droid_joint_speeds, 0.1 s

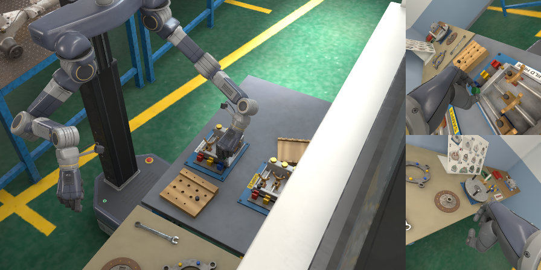R joints 107 53 -78 111 34 -83 39, 356 -521 221, 0 0 -100, 67 -75 0, 10, tips 18 29 106, 18 65 108, 6 43 74, -10 40 66, -21 39 59. L joints 13 50 -50 45 73 -79 -84, 543 55 68, 0 1 -100, 14 99 1, 5, tips 15 -34 123, 17 -63 124, 6 -45 63, -10 -42 56, -22 -42 51. Torso joints 620. Base. Camera 1179 -912 1358, -43 56 -71, 80 60 -2

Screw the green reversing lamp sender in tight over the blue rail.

[0.02, 0.00, 0.00, 0.03, 0.00, -0.01, 0.00, 0.89, 0.000, 0.000, 0.000, 0.000, 0.000, 0.000, 0.000, 0.000, 0.000, 0.000, 0.000, 0.000, 0.000, 0.000, 0.000, -0.13, 0.12, 0.02, -0.27, 0.08, -0.16, -0.49, 1.00, 0.000, 0.000, 0.000, 0.000, 0.000, 0.000, 0.000, 0.000, 0.000, 0.000, 0.000, 0.000, 0.000, 0.000, 0.000, 0.000, 0.000, 0.000, 0.00]
